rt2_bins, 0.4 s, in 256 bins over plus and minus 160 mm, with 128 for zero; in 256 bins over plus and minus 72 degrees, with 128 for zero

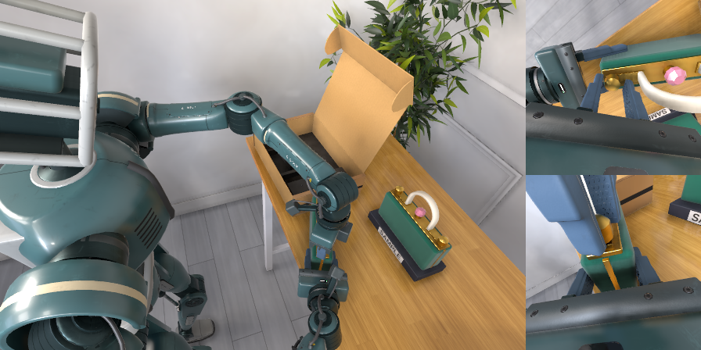R 494 -68 52, 31 90 -31, 95 -32 0, 52. L 491 -83 120, 1 -1 -100, 66 76 0, 31. Base. Camera 285 -415 777, 12 67 -73, 98 -21 -2

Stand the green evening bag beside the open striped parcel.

0 128 128 128 128 128 128 158 128 128 128 128 129 211 184 128 128 128
